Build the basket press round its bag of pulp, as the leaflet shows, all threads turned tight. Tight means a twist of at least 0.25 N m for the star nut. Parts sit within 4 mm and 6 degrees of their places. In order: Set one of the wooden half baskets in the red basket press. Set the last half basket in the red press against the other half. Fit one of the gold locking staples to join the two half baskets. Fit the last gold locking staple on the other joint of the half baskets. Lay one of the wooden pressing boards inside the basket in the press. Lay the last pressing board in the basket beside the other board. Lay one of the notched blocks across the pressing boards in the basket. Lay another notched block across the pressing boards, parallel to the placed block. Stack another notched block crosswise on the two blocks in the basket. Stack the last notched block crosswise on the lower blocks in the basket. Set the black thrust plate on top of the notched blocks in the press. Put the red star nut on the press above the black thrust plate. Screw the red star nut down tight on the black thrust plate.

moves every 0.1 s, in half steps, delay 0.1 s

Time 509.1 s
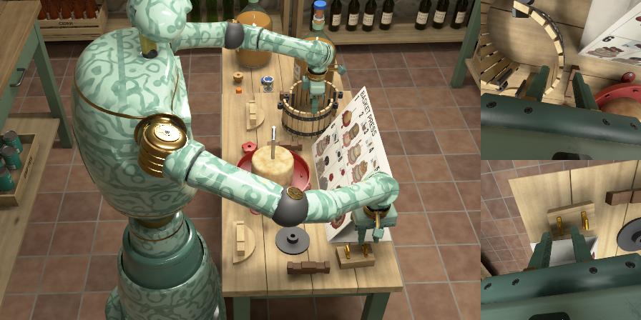C544 R585813490500600500401500489031e524738458 L559803624500600500498500400040e490744647

L492512500
L486528500
L486542500
L492548500
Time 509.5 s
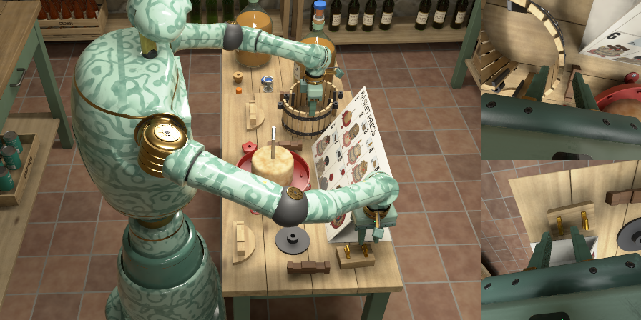C544 R585813490500600500401500489031e524738458 L557807624500600500498500400040e489745648

L496544499
L499534499500500500460
L500518500
hold
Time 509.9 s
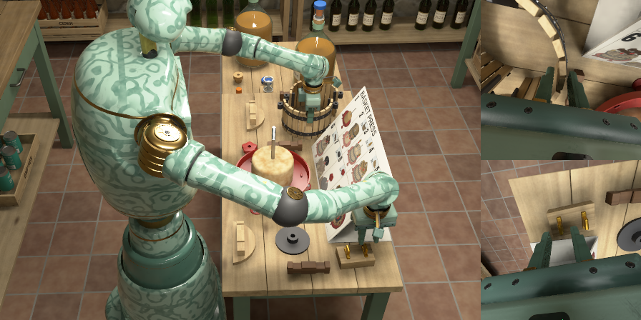C544 R585813490500600500401500489031e524738458 L556816624500600500498500400009e488750646

hold
L500498500501498499500
L499482499501496499500
L500462494501490499500
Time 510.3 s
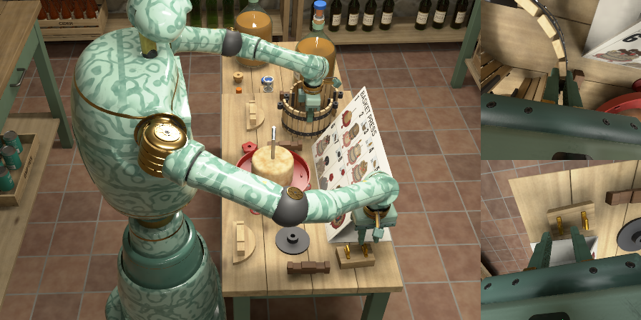C544 R585813490500600500401500489031e524738458 L556816624500600500500500400009e488750646

L499444475500468500500
L499436455500442500500
L502438439500426500500
L508446433499420499500
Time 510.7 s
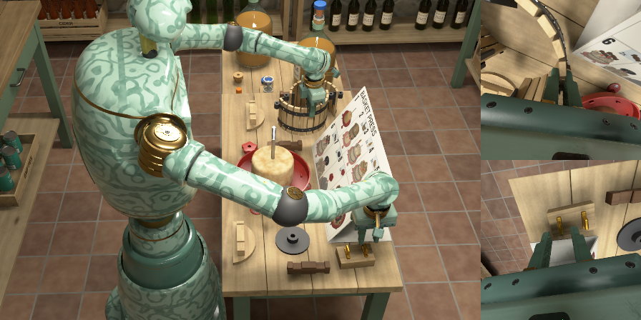C544 R585813490500600500401500489031e524738458 L556804617500600500530500405009e489746647

L518452432499418499500
L529458431500418500500
L537466428500418500500
L539474421501420499500e545464427
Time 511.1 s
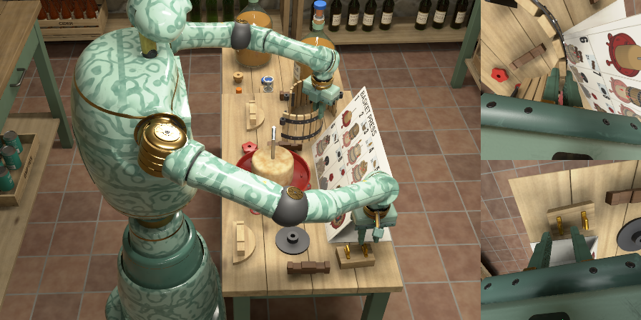C544 R585813490500600500401500489031e524738458 L561795603500600499580500440009e497739640

L525484406501422499500e537472422
L505490398501428499500
L472494402500444500500
L444496411500462500500
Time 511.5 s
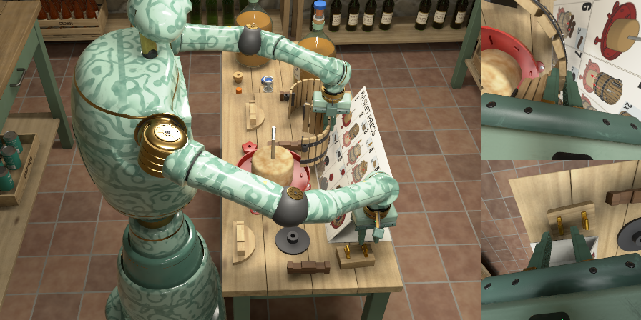C544 R585813490500600500401500489031e524737458 L565793582500600500600500493009e505734624

L424504429500482500500
L418512442
L428518463499504501500
L447522480499510501500
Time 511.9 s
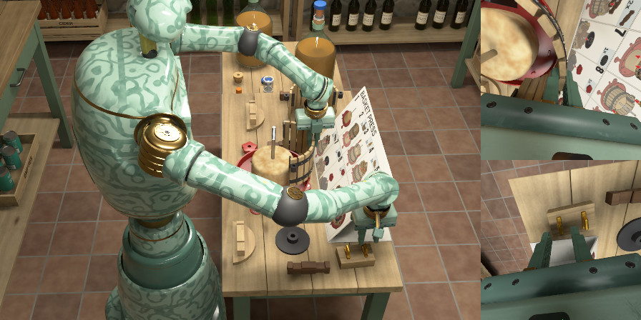C544 R585813490500600500401500489031e524738458 L549794567501600501600499505009e505734623

L473512494
hold
hold
L499498501
hold
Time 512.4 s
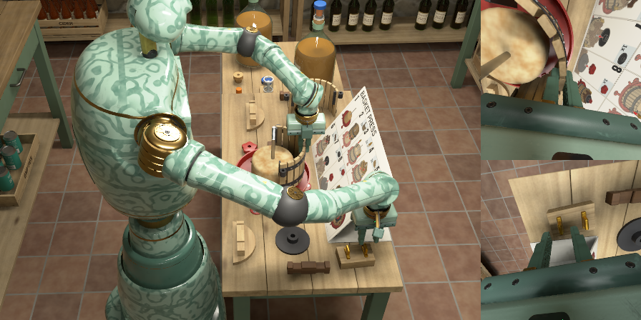C544 R585813490500600500401500489031e524737458 L545797565501600500600499501009e504737625

hold
L487510499
L479520499
L484520499500502503500
L494516500
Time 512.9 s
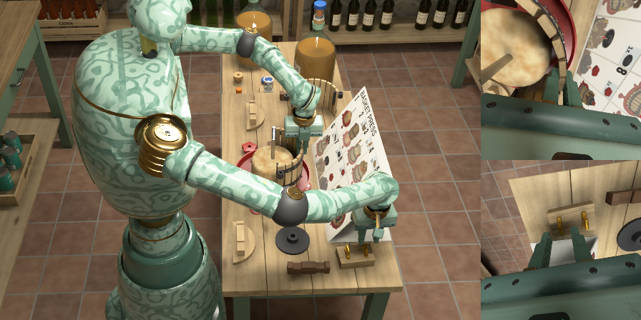C544 R585813490500600500401500489031e524738458 L542800565501600500600499501009e503738626

L499512499
L499508499
L497502500
hold
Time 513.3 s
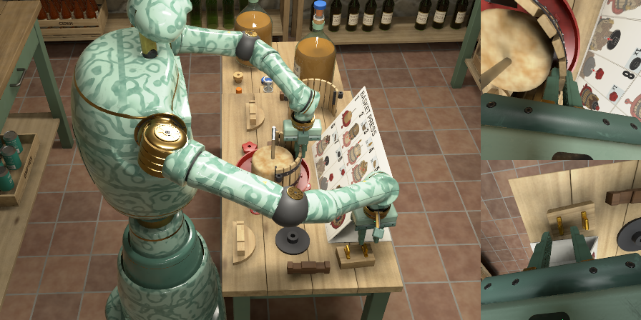C544 R585813490500600500401500489031e524737458 L542803565500600500600500500009e502740625

hold
L500498500
hold
hold
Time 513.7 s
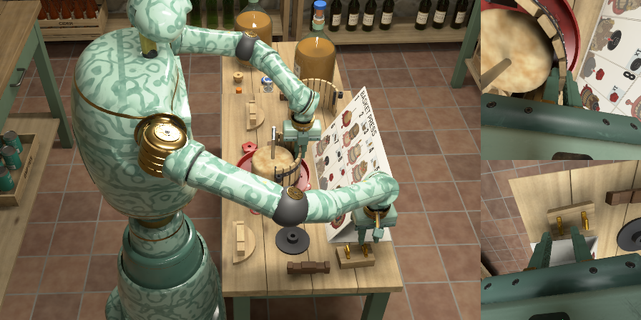C544 R585813490500600500401500489031e524737458 L542803565500600500600500500009e502740626

L501498499
hold
L500502500500498500514
hold
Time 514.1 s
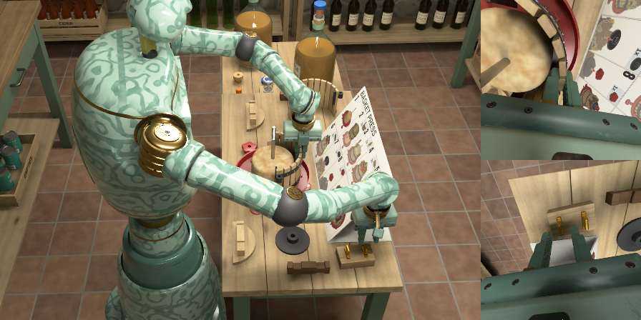C544 R585813490500600500401500489031e524737458 L542803565500600500600500500011e502740625

hold
hold
L499496499
L499476499
L499456499
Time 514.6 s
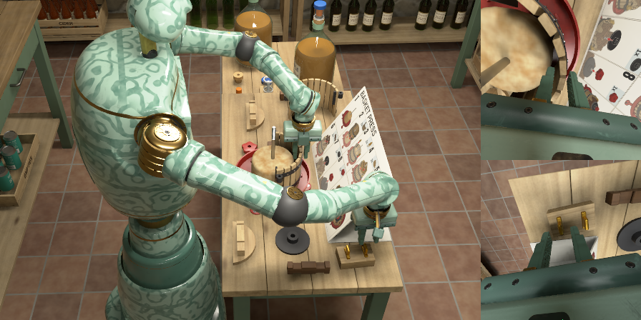C544 R585813490500600500401500489031e524738458 L542803565499600500600501501023e502741625

L499446507500504500500
L502448521500506500500
L504466554500514500500
L508486587500522500500
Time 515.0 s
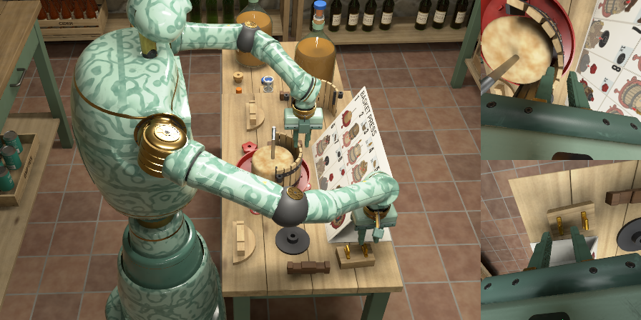C544 R585813490500600500401500489031e524737458 L543792568500600500600500497023e503734628

L510500609500528500500
L512508616500530500500
L510512614501530501500
L509514616501530501500
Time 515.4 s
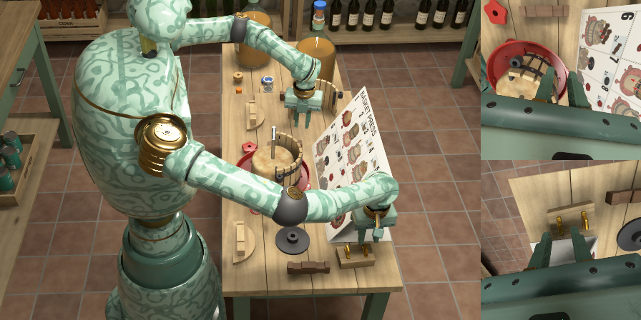C544 R585813490500600500401500489031e524738458 L545793592500600500597500477023e496735643

L510514614500530500500
L512514616500530500506
L512514616501532499500
L509514613503532500508
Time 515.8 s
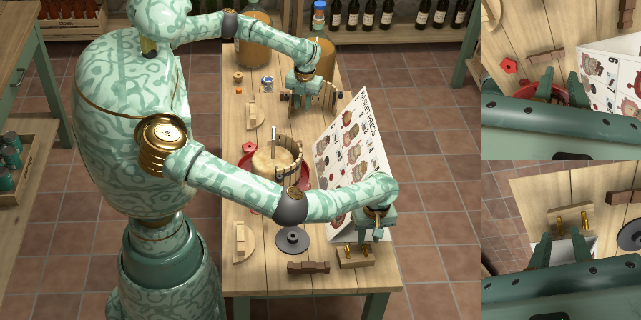C544 R585813490500600500401500489031e524738458 L548796617500600499589500455029e487737654

L509512613501530501500
L510512614500530500505
L510512614501530499500
L509514613501530499503
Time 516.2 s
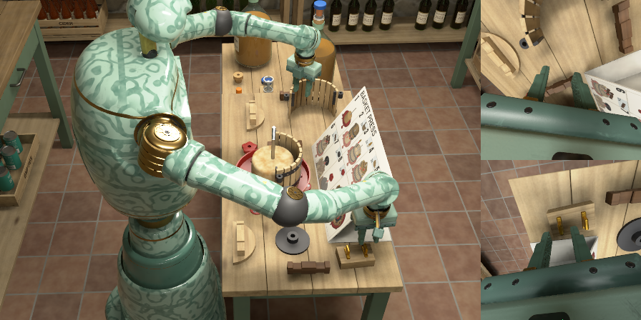C544 R585813490500600500401500489031e524737458 L550799642500600499577500436037e480739660

L510514611501530499500
L510512606500530500500
L508510582500524500500
L507506554501516499500
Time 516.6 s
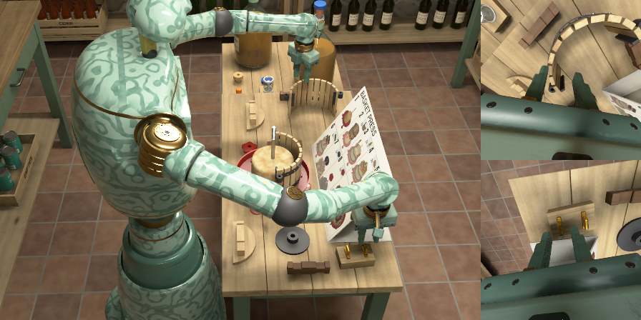C544 R585813490500600500401500489031e524737458 L552802666499600499561500421040e480740660

L505502527
hold
L500498500
hold
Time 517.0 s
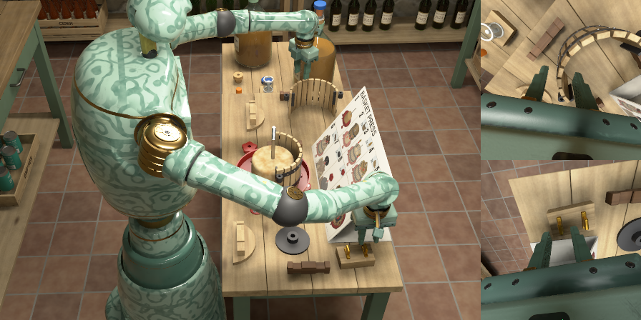C544 R585813490500600500401500489031e524737458 L553803671500600499557500418040e482740659

L499500499
L494514495
L490528490
L490540490
L493546496
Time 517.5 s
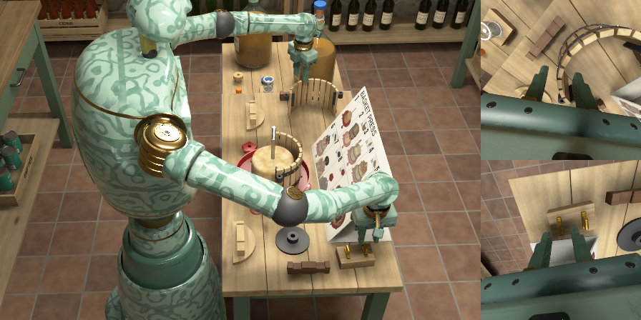C544 R585813490500600500401500489031e524738458 L552806670500600500557500418040e481741659

L497544497
L500534497501500499460
L499518499
L499506501
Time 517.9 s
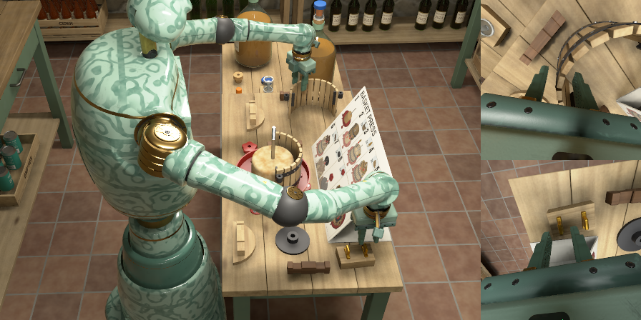C544 R585813490500600500401500489031e524738458 L551815669500600500557500418032e481745657

L499500501500500500500
L500496500
L499484499
L496468493500498500500
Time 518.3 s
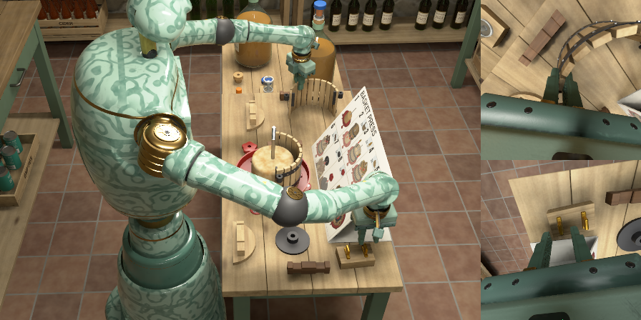C544 R585813490500600500401500489031e524738458 L551816669500600500557500418009e481746657

L482452472500490500500
L466444449499482499500e456478547
L451446432499478499500e449474548
L442450418497474500500
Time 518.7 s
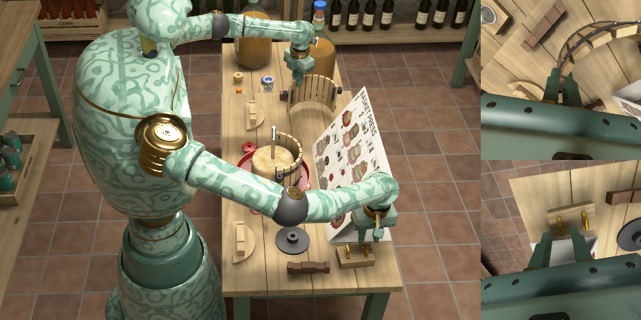C544 R585813490500600500401500489031e524738458 L547807664500600501563501422009e475742663

L439456413499470501500
L439456413499470501500
L441454411497470500500
L442454410497470500500
